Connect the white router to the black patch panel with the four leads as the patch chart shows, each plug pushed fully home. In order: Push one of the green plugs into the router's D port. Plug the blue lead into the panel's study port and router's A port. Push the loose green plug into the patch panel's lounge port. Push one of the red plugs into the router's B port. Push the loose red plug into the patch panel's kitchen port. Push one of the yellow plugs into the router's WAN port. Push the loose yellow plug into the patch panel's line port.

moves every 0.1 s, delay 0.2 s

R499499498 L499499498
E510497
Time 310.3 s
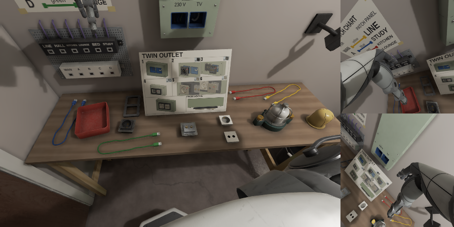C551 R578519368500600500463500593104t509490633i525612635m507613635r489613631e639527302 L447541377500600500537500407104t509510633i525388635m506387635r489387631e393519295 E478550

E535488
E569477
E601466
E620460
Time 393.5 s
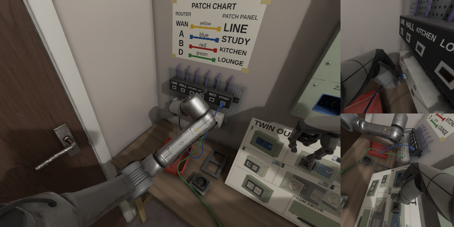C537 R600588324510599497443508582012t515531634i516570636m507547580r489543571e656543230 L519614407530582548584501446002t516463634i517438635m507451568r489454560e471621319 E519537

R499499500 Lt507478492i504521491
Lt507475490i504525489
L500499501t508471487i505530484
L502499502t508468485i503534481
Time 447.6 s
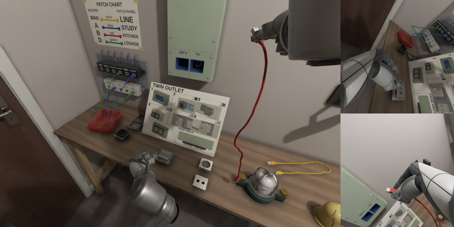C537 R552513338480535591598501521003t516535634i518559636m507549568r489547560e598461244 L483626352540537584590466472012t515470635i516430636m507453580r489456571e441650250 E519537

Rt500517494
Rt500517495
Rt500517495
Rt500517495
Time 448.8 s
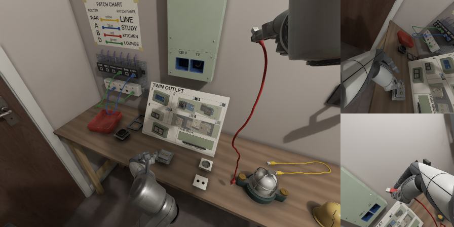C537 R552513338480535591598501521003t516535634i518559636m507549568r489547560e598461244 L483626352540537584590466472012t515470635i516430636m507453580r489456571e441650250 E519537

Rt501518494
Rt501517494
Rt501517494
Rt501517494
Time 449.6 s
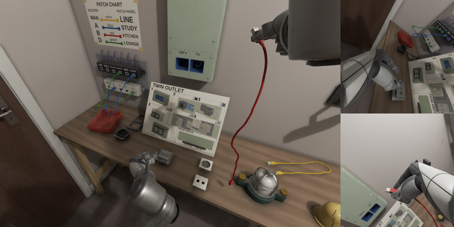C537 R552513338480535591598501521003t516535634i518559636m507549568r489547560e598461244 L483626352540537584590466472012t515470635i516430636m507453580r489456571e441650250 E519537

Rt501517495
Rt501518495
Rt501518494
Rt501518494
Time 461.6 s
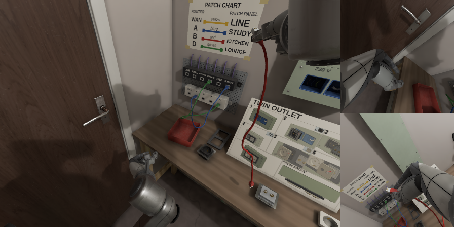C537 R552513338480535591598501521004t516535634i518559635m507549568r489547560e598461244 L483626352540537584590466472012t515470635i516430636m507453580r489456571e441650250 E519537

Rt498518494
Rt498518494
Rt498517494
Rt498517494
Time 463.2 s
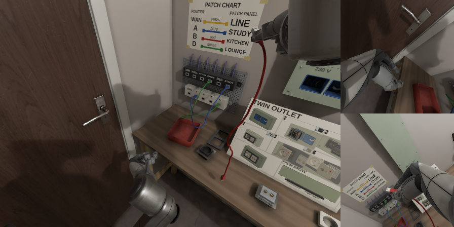C537 R552513338480535591598501521004t516535634i518559635m507549568r489547560e598461244 L483626352540537584590466472012t515470635i516430636m507453580r489456571e441650250 E519537

Rt498518494
Rt498518494
Rt498518494
Rt498518494
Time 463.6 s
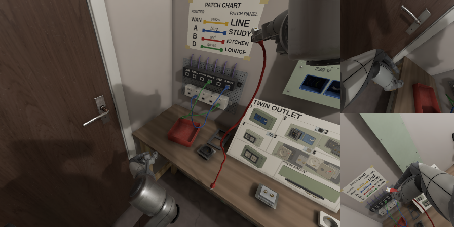C537 R552513338480535591598501521004t516535634i518559635m507549568r489547560e598461244 L483626352540537584590466472012t515470635i516430636m507453580r489456571e441650250 E519537

Rt498518494
Rt498518494
Rt498518494
Rt498518494
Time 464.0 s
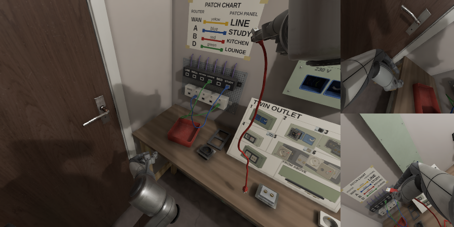C537 R552513338480535591598501521004t516535634i518559635m507549568r489547560e598461244 L483626352540537584590466472012t515470635i516430636m507453580r489456571e441650250 E519537

Rt498518494
Rt498518494
Rt498518494
Rt498518494
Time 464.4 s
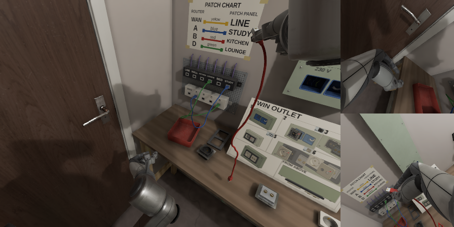C537 R552513338480535591598501521004t516535634i517559635m507549568r489547560e598461244 L483626352540537584590466472012t515470635i516430636m507453580r489456571e441650250 E519537

Rt498518494
Rt498518494
Rt498518494
Rt498518494
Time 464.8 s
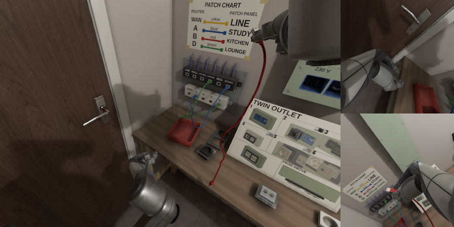C537 R552513338480535591598501521004t516535634i518559635m507549568r489547560e598461244 L483626352540537584590466472012t515470635i516430636m507453580r489456571e441650250 E519537

Rt497518494
Rt497518494
Rt497518494
Rt497518494
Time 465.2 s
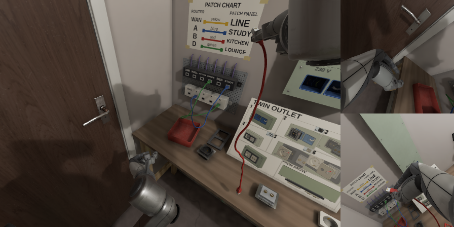C537 R552513338480535591598501521004t516535634i518559635m507549568r489547560e598461244 L483626352540537584590466472012t515470635i516430636m507453580r489456571e441650250 E519537

Rt497518494
Rt497518494
Rt497518494
Rt497518494
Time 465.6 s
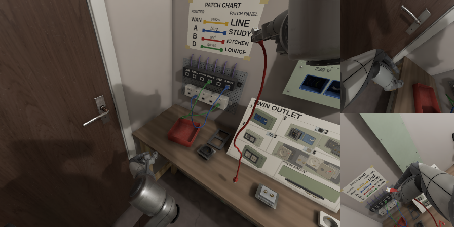C537 R552513338480535591598501521004t516535634i518559635m507549568r489547560e598461244 L483626352540537584590466472012t515470635i516430636m507453580r489456571e441650250 E519537

Rt497518494
Rt497518494
Rt497518494
Rt497518494
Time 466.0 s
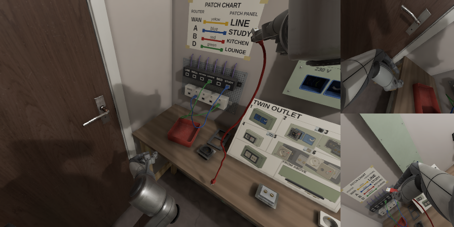C537 R552513338480535591598501521004t516535634i518559635m507549568r489547560e598461244 L483626352540537584590466472012t515470635i516430636m507453580r489456571e441650250 E519537

Rt497518494
Rt497518494
Rt497518494
Rt497518494
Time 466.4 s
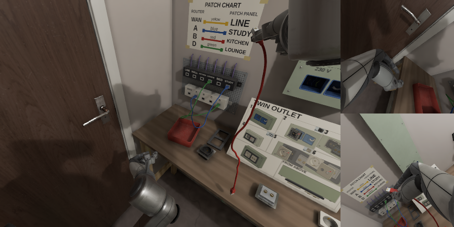C537 R552513338480535591598501521004t516535634i518559635m507549568r489547560e598461244 L483626352540537584590466472012t515470635i516430636m507453580r489456571e441650250 E519537

Rt497518494
Rt497518494
Rt497518494
Rt497518494
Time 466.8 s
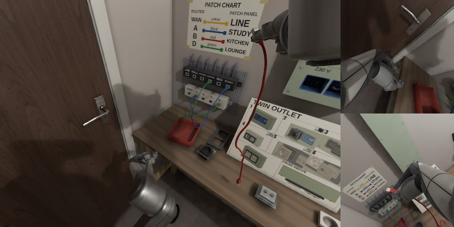C537 R552513338480535591598501521004t516535634i518559635m507549568r489547560e598461244 L483626352540537584590466472012t515470635i516430636m507453580r489456571e441650250 E519537

Rt497518494
Rt497518494
Rt497518494
Rt497518494
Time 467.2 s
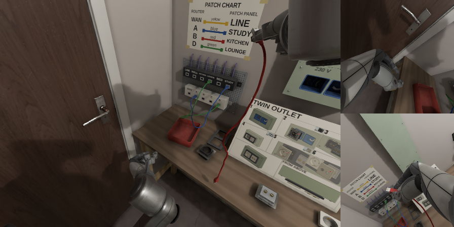C537 R552513338480535591598501521004t516535634i518559635m507549568r489547560e598461244 L483626352540537584590466472012t515470635i516430636m507453580r489456571e441650250 E519537

Rt497517494
Rt497517494
Rt497517494
Rt497518494
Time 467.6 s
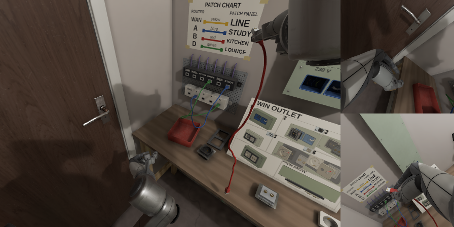C537 R552513338480535591598501521004t516535634i518559635m507549568r489547560e598461244 L483626352540537584590466472012t515470635i516430636m507453580r489456571e441650250 E519537

Rt497517495
Rt497517495
Rt497517495
Rt497518494
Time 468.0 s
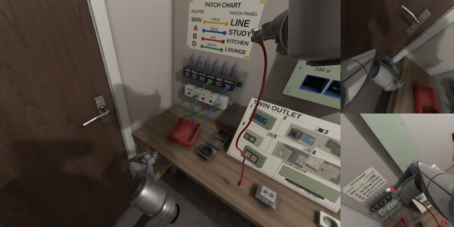C537 R552513338480535591598501521004t516534634i518559635m507549568r489547560e598461244 L483626352540537584590466472012t515470635i516430636m507453580r489456571e441650250 E519537

Rt497518494
Rt497518494
Rt497518494
Rt496518494
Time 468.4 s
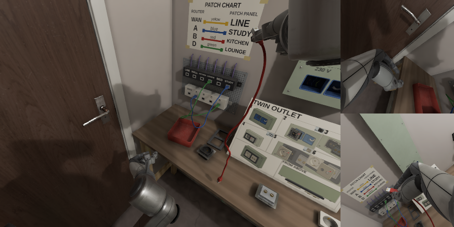C537 R552513338480535591598501521004t516534634i518559635m507549568r489547560e598461244 L483626352540537584590466472012t515470635i516430636m507453580r489456571e441650250 E519537

Rt496518494
Rt496518494
Rt496518494
Rt496518494
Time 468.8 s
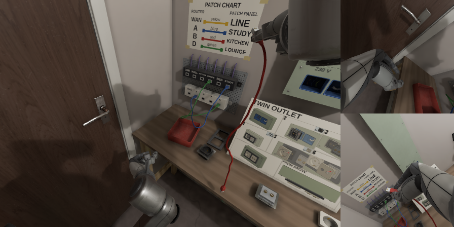C537 R552513338480535591598501521004t516534634i518559635m507549568r489547560e598461244 L483626352540537584590466472012t515470635i516430636m507453580r489456571e441650250 E519537

Rt496518494
Rt496518494
Rt496518494
Rt496518494
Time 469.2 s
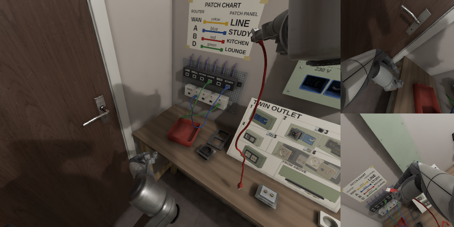C537 R552513338480535591598501521004t516534634i518559635m507549568r489547560e598461244 L483626352540537584590466472012t515470635i516430636m507453580r489456571e441650250 E519537

Rt496518494
Rt496518494
Rt496518494
Rt496518494
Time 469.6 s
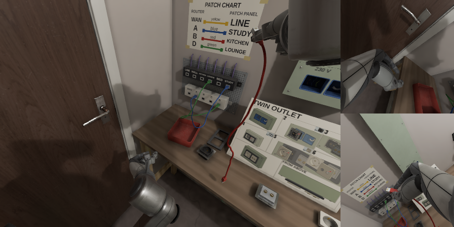C537 R552513338480535591598501521004t516534634i518559635m507549568r489547560e598461244 L483626352540537584590466472012t515470635i516430636m507453580r489456571e441650250 E519537

Rt496518494
Rt496518494
Rt496518494
Rt496518494
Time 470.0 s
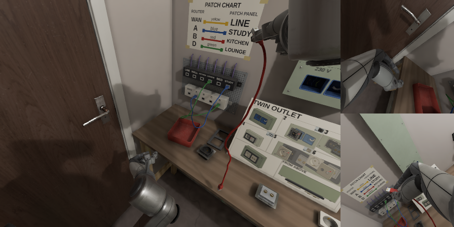C537 R552513338480535591598501521004t516534634i518559635m507549568r489547560e598461244 L483626352540537584590466472012t515470635i516430636m507453580r489456571e441650250 E519537

Rt496518494
Rt496518494
Rt496518494
Rt496518494
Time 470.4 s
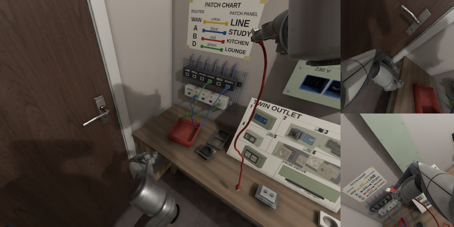C537 R552513338480535591598501521004t516534634i518559635m507549568r489547560e598461244 L483626352540537584590466472012t515470635i516430636m507453580r489456571e441650250 E519537

Rt496518494
Rt496518494
Rt496518494
Rt496518494
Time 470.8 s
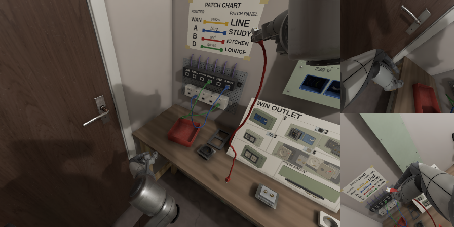C537 R552513338480535591598501521004t516534634i518559635m507549568r489547560e598461244 L483626352540537584590466472012t515470635i516430636m507453580r489456571e441650250 E519537

Rt496518494
Rt496518494
Rt496518494
Rt496518494
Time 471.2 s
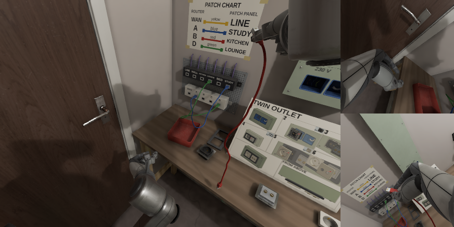C537 R552513338480535591598501521004t516534634i518559635m507549568r489547560e598461244 L483626352540537584590466472012t515470635i516430636m507453580r489456571e441650250 E519537

Rt496518494
Rt496518494
Rt496518494
Rt496518494
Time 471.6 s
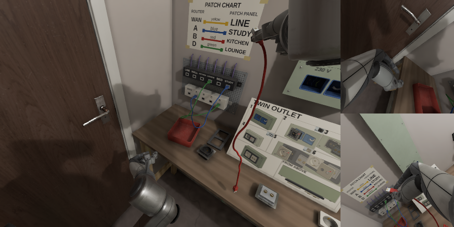C537 R552513338480535591598501521004t516534634i518559635m507549568r489547560e598461244 L483626352540537584590466472012t515470635i516430636m507453580r489456571e441650250 E519537

Rt496518494
Rt496518494
Rt496518494
Rt496518494
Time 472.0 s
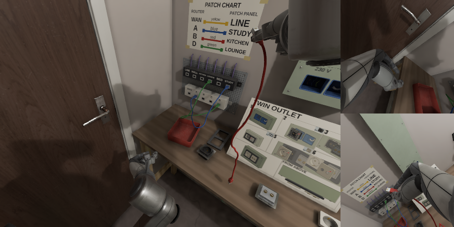C537 R552513338480535591598501521004t516534634i518559635m507549568r489547560e598461244 L483626352540537584590466472012t515470635i516430636m507453580r489456571e441650250 E519537

Rt495518494
Rt495518494
Rt495518494
Rt495518494
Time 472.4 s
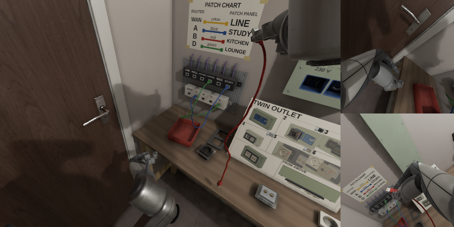C537 R552513338480535591598501521004t516534634i518559635m507549568r489547560e598461244 L483626352540537584590466472012t515470635i516430636m507453580r489456571e441650250 E519537

Rt495518494
Rt495518494
Rt495518494
Rt495518494
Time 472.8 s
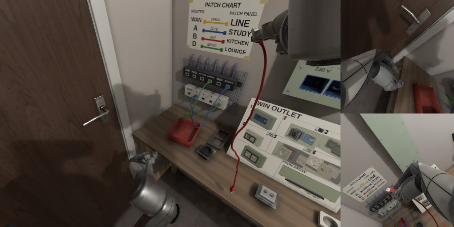C537 R552513338480535591598501521004t516534634i518559635m507549568r489547560e598461244 L483626352540537584590466472012t515470635i516430636m507453580r489456571e441650250 E519537

Rt495518494
Rt495518494
Rt495518494
Rt495518494
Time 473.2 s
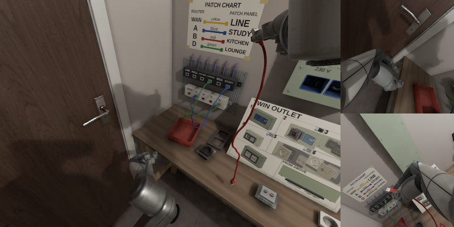C537 R552513338480535591598501521004t516534634i518559635m507549568r489547560e598461244 L483626352540537584590466472012t515470635i516430636m507453580r489456571e441650250 E519537

Rt495518494
Rt495518494
Rt495518494
Rt495518494
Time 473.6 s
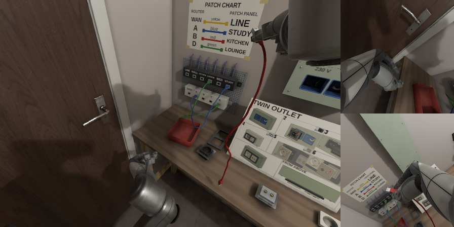C537 R552513338480535591598501521004t516534634i518559635m507549568r489547560e598461244 L483626352540537584590466472012t515470635i516430636m507453580r489456571e441650250 E519537

Rt495518494
Rt495518494
Rt495518494
Rt495518494
